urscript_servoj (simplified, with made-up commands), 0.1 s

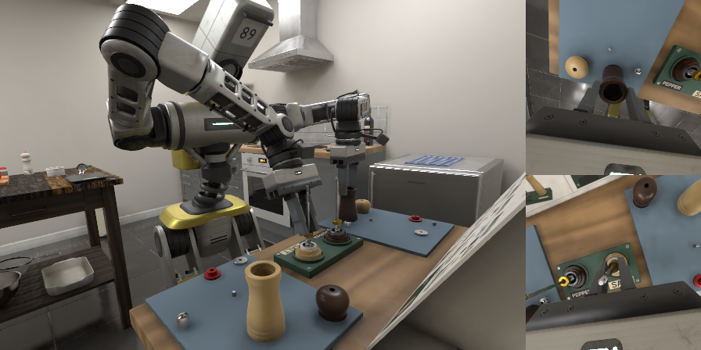R joints 116 8 -119 112 -100 63 105, 418 6 76, 42 1 -91, 2 -100 0, 19. L joints 110 68 -108 132 -84 86 73, 325 248 96, 0 0 -100, 20 -98 0, 46. Torso joints 382. Base. Camera 792 -356 284, -81 56 -19, 58 81 -5
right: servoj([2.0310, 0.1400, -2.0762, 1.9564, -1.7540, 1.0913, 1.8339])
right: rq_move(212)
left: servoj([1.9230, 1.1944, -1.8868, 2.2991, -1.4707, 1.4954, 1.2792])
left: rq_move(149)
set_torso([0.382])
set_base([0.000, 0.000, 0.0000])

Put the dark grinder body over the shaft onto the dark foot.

right: servoj([2.0199, 0.1353, -2.0837, 1.9542, -1.7684, 1.0873, 1.8428])
right: rq_move(225)
left: rq_move(172)
set_base([0.000, 0.000, 0.0003])
